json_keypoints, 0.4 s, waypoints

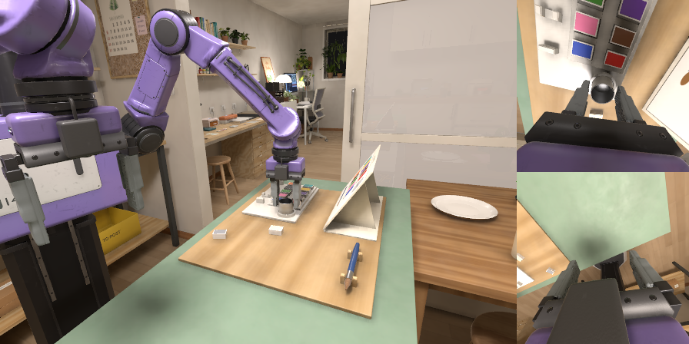R 490 -15 229, 0 0 -100, 0 -100 0, 94. L 421 455 53, 0 0 -100, 93 37 0, 48. Base. Camera 846 -93 371, -66 69 -31, 73 68 -5
{"right": {"points": [489.5, -14.6, 349.5, 489.6, 42.3, 229.5, 489.4, -71.7, 229.5]}, "left": {"points": [420.9, 455.4, 173.3, 452.3, 467.8, 53.2, 389.6, 442.8, 53.3]}, "base": [0.0, 0.0, 0.000]}

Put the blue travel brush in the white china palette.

{"right": {"points": [489.0, -15.1, 349.7, 489.2, 41.8, 229.7, 489.0, -72.2, 229.7]}, "left": {"points": [465.0, 425.2, 222.6, 493.5, 435.6, 102.6, 436.7, 414.5, 102.6]}, "base": [-0.2, 0.0, 0.000]}
